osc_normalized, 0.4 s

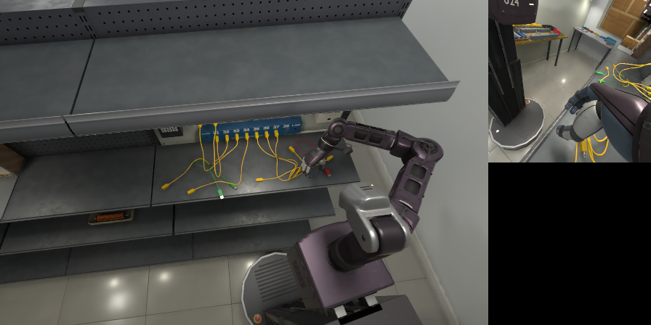R 367 -155 1156, -32 -10 -94, -5 100 -8, 30, tips 12 18 104, 18 61 105, 3 60 105, -10 61 102, -23 63 92. Base. Camera 25 230 2001, 48 -14 -87, -29 -96 -1

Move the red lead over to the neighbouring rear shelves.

[0.000, 0.002, 0.000, 0.000, 0.000, 0.000, 0.25, 0.000, 0.000, 0.000, 0.000, 0.000, 0.000, 0.000, 0.000, 0.000, 0.000, 0.000, 0.000, 0.000, 0.000, 0.000, -0.089, -0.455, 0.001]
